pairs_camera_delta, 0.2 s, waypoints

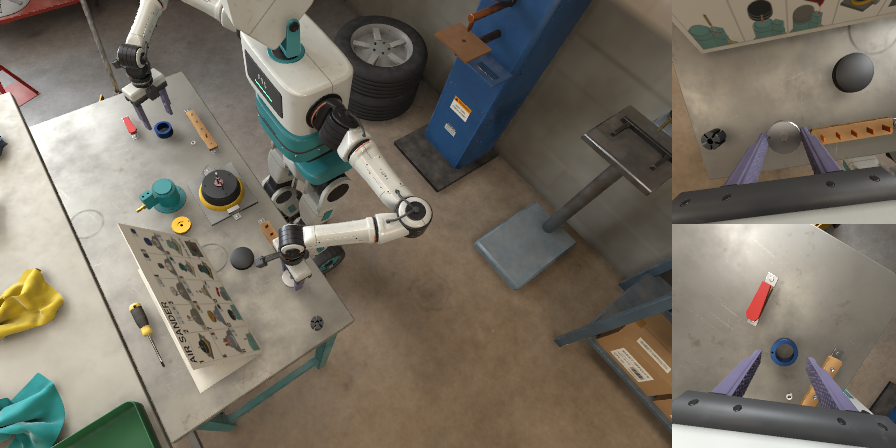R -618 -369 1412, -9 47 88, 60 -68 42, 82. L -130 158 1205, -9 47 88, -54 -76 35, 59. Base. Camera 1203, 8 -46 -88

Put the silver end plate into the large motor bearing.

R: position x=+0 y=+0 z=+0 | L: position x=-24 y=-44 z=-9 rotation rx=+0.3 ry=-0.4 rz=-1.4 grip=-10 | base forward=+0 left=+0 turn_left=+0.0
